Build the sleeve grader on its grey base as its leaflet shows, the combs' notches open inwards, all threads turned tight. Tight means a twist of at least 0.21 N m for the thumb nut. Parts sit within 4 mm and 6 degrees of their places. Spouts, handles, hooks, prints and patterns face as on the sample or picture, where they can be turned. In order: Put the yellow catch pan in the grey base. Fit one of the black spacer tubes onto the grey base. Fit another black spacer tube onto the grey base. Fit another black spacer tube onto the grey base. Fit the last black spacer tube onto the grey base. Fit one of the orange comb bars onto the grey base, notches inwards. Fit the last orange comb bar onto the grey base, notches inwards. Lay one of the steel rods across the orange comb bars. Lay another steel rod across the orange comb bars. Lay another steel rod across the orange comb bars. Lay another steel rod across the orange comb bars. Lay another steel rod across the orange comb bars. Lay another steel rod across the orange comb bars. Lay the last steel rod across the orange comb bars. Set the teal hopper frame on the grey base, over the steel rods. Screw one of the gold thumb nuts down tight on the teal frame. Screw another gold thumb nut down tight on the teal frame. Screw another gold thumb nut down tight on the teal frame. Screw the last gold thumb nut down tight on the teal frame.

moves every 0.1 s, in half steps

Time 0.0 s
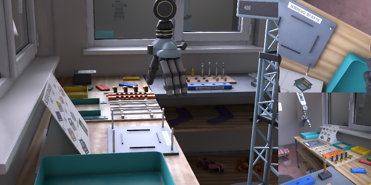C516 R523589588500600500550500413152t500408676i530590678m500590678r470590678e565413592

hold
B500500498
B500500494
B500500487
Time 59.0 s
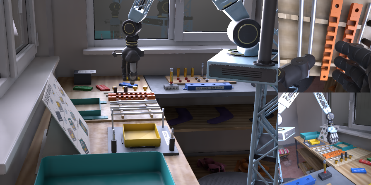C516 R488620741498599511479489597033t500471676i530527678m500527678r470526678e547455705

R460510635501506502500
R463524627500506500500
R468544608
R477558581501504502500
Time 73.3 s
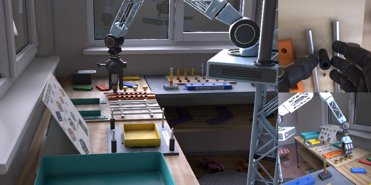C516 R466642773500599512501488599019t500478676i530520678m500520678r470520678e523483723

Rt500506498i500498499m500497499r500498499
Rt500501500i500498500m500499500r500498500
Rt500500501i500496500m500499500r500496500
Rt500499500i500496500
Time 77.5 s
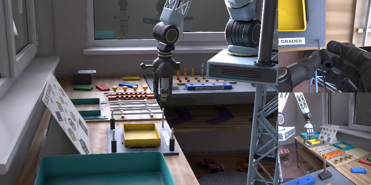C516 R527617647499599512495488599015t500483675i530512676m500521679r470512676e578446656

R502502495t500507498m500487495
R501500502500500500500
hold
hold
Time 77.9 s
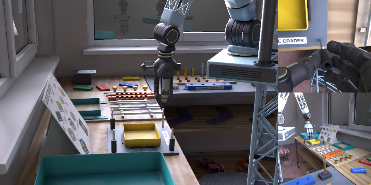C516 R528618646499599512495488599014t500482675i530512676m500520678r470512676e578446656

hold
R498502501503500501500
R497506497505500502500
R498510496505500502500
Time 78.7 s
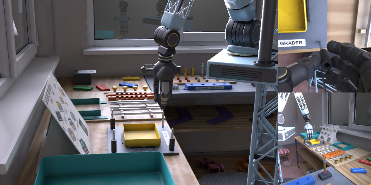C516 R527620646498599514495485599014t500482675i530512676m500520678r470512676e577448651

R500504500
hold
hold
hold
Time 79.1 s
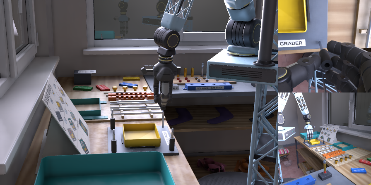C516 R527621646498599514495485599014t500482675i530512676m500520678r470512676e576448651

R500516500
R500536500
R500560500
R500572500
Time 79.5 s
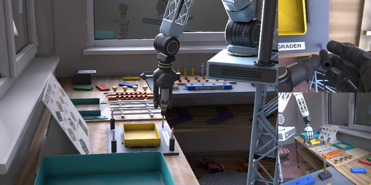C516 R527630646498599515495485599014t500482675i530512676m500520678r470512676e572453647

R501572502
R501562502
R501544502
R500528500
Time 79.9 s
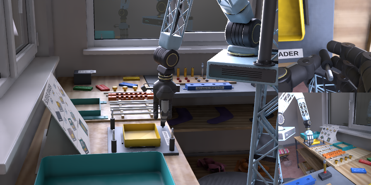C516 R527641646498599515495485599014t500482675i530512676m500520678r470512676e562462640

R500512500
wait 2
Rt500506498i500499500m500491497r500499500
Rt500502499i500499500m500497499r500499500
Rt500499500i500501500m500501500r500501500
hold
Rt500499500i500502500m500501500r500502500
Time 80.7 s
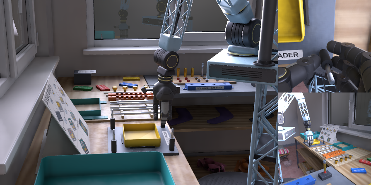C516 R527642646498599514495485599018t500481676i530513676m500522678r470513676e561463640

Rt500499500i500502500r500502500
Rt500497500i500504500m500503500r500504500
Rt500492500i500509501m500506500r500508501
Rt500490500i500512502m500507500r500511502
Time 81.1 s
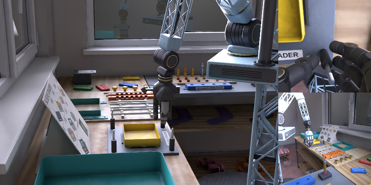C516 R527642646498599514495485599026t500476676i530519677m500526678r470518676e561463640

Rt500492500m500505500r500510502
Ri500506501m500501500
Ri500503500
R500498500i500502500r500502500
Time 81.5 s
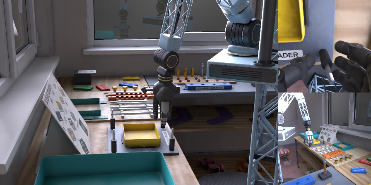C516 R527642646498599514495485599035t500470676i530526678m500528679r470526678e561463640

R500486500
R500466500
R500438500
R501420502e555442545
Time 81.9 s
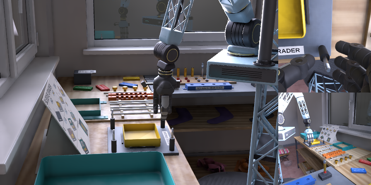C516 R527634646498599514495486599035t500470676i530527678m500528678r470527678e566458643

R501420502e553446545
R498436505e544458538
R489456522e523472536
R480472547500498500500e501482540
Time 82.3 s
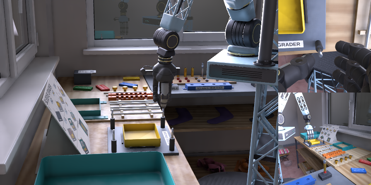C516 R526622647497599514495486599035t500470676i530527678m500528678r470527678e575449651

R469484577e481488549
R461494596499498498500
R458498603499498498500
R458500603
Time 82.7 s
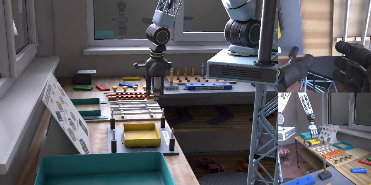C516 R518620668498599513493487599035t500470676i530527678m500528678r470527678e569447663

R458500603498498501500
R458500603498498501500
R457500606498498501500
R459500605500498500500
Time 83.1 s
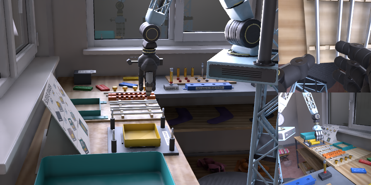C516 R509620689498599512492488599035t500470676i530527678m500528678r470527678e562447676

R456500604500498500500
R456500604499498498500
R457500606498498501500
R459500605498498501500
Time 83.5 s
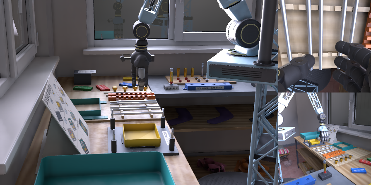C516 R500620710498599511490489599035t500470676i530527678m500528678r470527678e555449690

R459502605498498501500
R458506603
R457516602500498500500
R460528598500498500500
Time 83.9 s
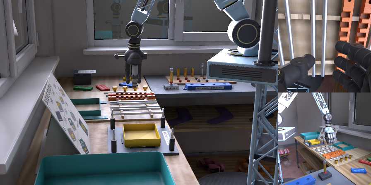C516 R493622729499600510489490599035t500470676i530527678m500528678r470527678e549453704

R465546585498498501500
R471558568498498501500
R484556541
R492544516
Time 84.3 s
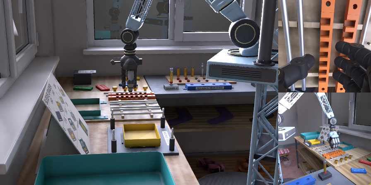C516 R487633743499600508488492599035t500470676i530527678m500528678r470527678e540462716

R499524503
hold
hold
hold
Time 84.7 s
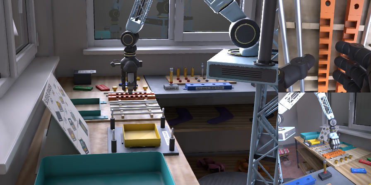C516 R487635743499600509488491599035t500470676i530527678m500528678r470527678e538464716

R506506500
R513518499
R516534502
R514544503
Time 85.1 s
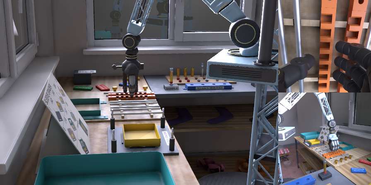C516 R489639743499600509488491599035t500470676i530527678m500528678r470527678e536466717

R510540503
R505530502
R501514502
R500506500
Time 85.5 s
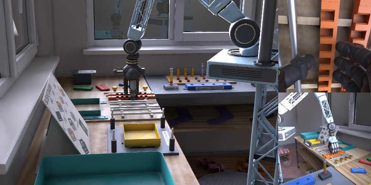C516 R490645744499600509488491599035t500470676i530527678m500528678r470527678e532470718

hold
hold
hold
R499500503t500503500i500497500m500496499r500497500
R500502504t500507500i500493500m500492499r500494500
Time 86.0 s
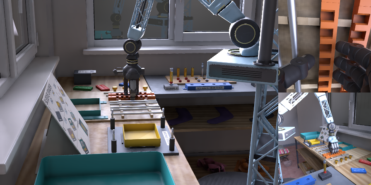C516 R490645744499600509488491599032t500471676i530526678m500526678r470526678e532470718

R500504504t500510500i500490500m500489500r500490500
R500504504t500501500i500501500m500501500r500501500
Rt500502498i500501499m500501499r500501499
Rt500507496i500498498m500498498r500499498
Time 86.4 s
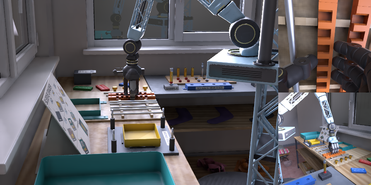C516 R490646745499600509488491599024t500476675i530523678m500523678r470523677e532471719

Rt500510496i500496498m500496498r500496498
R500496500t500507497r500497499
R500482500t500505498i500496499m500496499r500496499e513486501
R500464500t500506498e525474498
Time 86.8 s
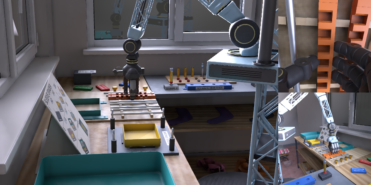C516 R490644745499600509488491599021t500478674i530522677m500522677r470522677e533470719

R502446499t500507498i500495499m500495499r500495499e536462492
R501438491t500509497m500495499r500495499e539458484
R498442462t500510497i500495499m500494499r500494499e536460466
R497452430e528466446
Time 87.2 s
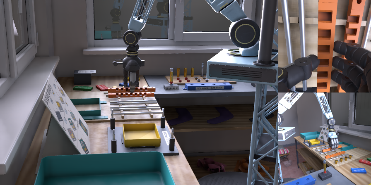C516 R490633740498600509488491599020t500478674i530522677m500522678r470522677e540462716

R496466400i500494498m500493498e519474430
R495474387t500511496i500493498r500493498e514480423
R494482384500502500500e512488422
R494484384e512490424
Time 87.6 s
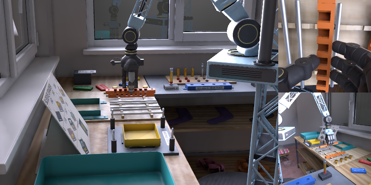C516 R489628721498600509488491599018t500479674i530520677m500521677r470521677e543458700

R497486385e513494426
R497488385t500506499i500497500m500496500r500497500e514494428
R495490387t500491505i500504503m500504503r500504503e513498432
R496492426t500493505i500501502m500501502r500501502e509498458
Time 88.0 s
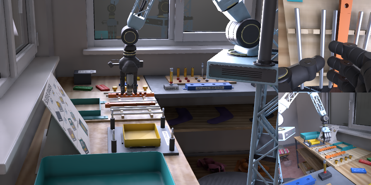C516 R488626695498600509488491599007t500486673i530516677m500516677r470517677e546456685

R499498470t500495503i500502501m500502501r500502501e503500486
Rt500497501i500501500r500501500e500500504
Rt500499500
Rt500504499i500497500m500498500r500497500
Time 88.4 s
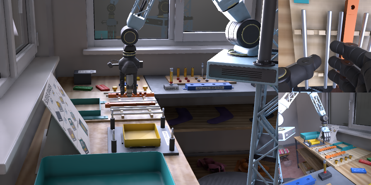C516 R488626693498600509489491599012t500482675i530518678m500517678r470518678e547456683

R500498504t500506498i500497499m500497499r500497499
R499494520t500500499i500502500m500502500r500502500
R499492539t500489501i500510500m500510500r500510500
R499498572t500483502i500514501m500514501r500514501
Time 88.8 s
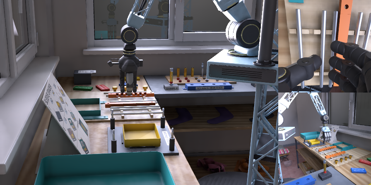C516 R487624698498600509488491599017t500480675i530521677m500521677r470521677e547456686

R499508598497500499500
R497514616
R497514620496500500500m500503500
R496514618
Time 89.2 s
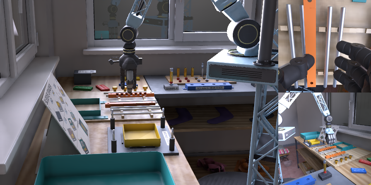C516 R487627721499600507488493599037t500469676i530529678m500529678r470529678e544457701

R497514620498500501500
R498516617497498499500
R498516617
R496520614498500501500
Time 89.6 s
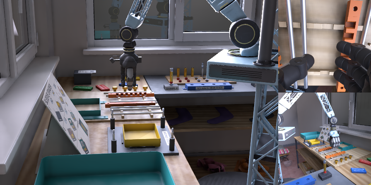C516 R486630745500600505487495599038t500469676i530529678m500530678r470529678e542461718

R497524598498500501500
R497528568498500501500
R498526538
R499516513
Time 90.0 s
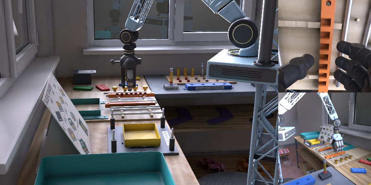C516 R486636758500600503488497599038t500469676i530529678m500530678r470530678e540466730

hold
hold
hold
R506510500
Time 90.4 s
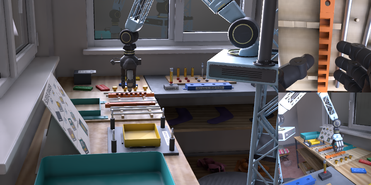C516 R486636758499600504488496599038t500469676i530529678m500530678r470530678e539467730

R512520502
R514536503
R512544504
R510544503
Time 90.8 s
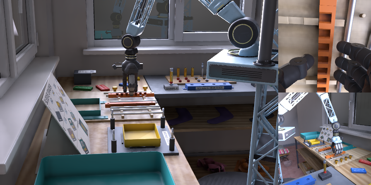C516 R488644758499600504488496599038t500469676i530529678m500530678r470530678e536470732

R505532502
R503516501
hold
hold
hold
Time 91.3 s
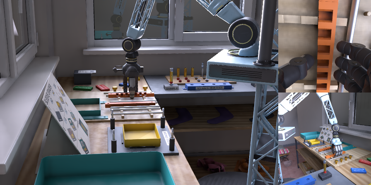C516 R489647759499600504488496599038t500469676i530529678m500530678r470530678e534473733

Rt500504500i500496500m500497500r500496500
Rt500507500i500493500m500493500r500493500
Rt500510500i500490500m500490500r500490500
Rt500511500i500489500m500489500r500489500
Rt500503500i500499500m500499500r500499500
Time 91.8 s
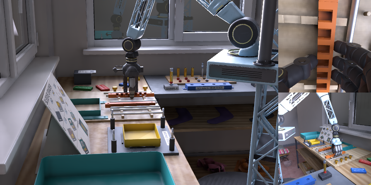C516 R489647759499600504488496599022t500476676i530521679m500522678r470521679e534473733

Rt500507497i500497498m500499498r500498498
Rt500512494i500495497m500496497r500495497
Rt500513494i500493497m500494497r500493497
Rt500513495i500491498m500492498r500492498
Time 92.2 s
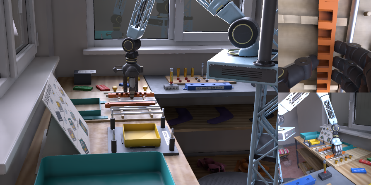C516 R489647759499600504488496599021t500478675i530522678m500522677r470522678e534473733

hold
Rr500492498
Rm500493498
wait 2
R500490500
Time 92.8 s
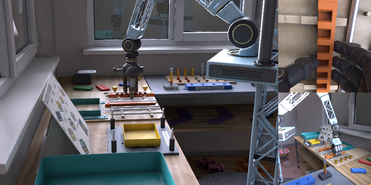C516 R489647759499600504488496599020t500478675i530521678m500521677r470521678e534473733

R500474500e518482501
R499454498
R500440496
R498438475
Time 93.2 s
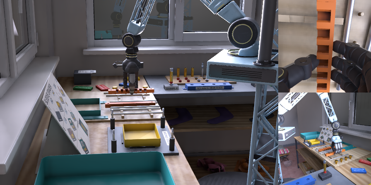C516 R489639758499600504488496599020t500478675i530520678m500521677r470521678e539468732

R498448442
R497462413
R497472391
R498480384
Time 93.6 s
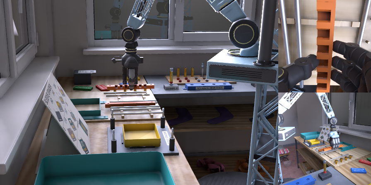C516 R488631743499600504488496599020t500478675i530520678m500521677r470521678e543461720

R498484382500502500500
R498486382
R497486380
R497488380
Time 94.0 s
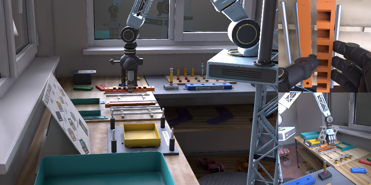C516 R488628719499600504489496599020t500478675i530520678m500521677r470521678e544458704

R496488383
R496486383
R498484382
R497486380e514496438
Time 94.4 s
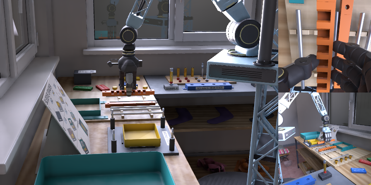C516 R487625695499600504489496599020t500478675i530520678m500521677r470521678e546456688

R498488382498502501500
R496488383
R498486382
R497486385
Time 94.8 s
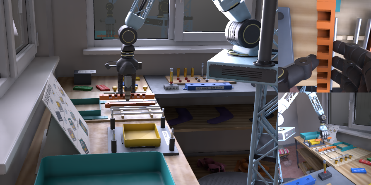C516 R486623671499600504490496599020t500478675i530520678m500521677r470521678e549456675

R496488389
R497492406
R498500432
R500504463
